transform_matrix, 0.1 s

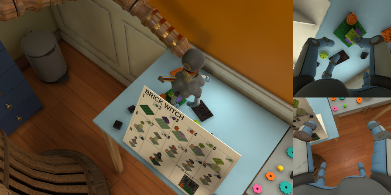R 647 -417 235, 48 9 -87, -36 -89 -29, 195, tips 0 -110 179, 109 0 179, 0 109 179, -109 0 179. L 748 137 72, -1 2 -100, -45 89 2, 64, tips 0 59 179, 47 0 179, 0 -25 178, -140 0 161. Base. Camera 460 -470 1198, 10 50 -86, 97 -22 -2
right matrix: 0.799 -0.356 0.485 0.647 -0.452 -0.887 0.093 -0.417 0.397 -0.294 -0.870 0.235; gripper: 0.195; thumb: 0.000 -0.110 0.179; index: 0.109 0.000 0.179; middle: 0.000 0.109 0.179; ring: -0.109 0.000 0.179
left matrix: -0.891 -0.453 -0.007 0.748 -0.453 0.891 0.019 0.137 -0.003 0.020 -1.000 0.072; gripper: 0.064; thumb: 0.000 0.059 0.179; index: 0.047 0.000 0.179; middle: 0.000 -0.025 0.178; ring: -0.140 0.000 0.161
base: 0.000 0.000 0.000

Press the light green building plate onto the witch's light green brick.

right matrix: 0.798 -0.356 0.486 0.645 -0.452 -0.887 0.093 -0.417 0.397 -0.294 -0.869 0.236
left matrix: -0.891 -0.454 0.003 0.747 -0.454 0.891 0.002 0.137 -0.003 0.000 -1.000 0.080; gripper: 0.065; thumb: 0.000 0.060 0.180; index: 0.047 0.000 0.178; middle: 0.000 -0.025 0.179
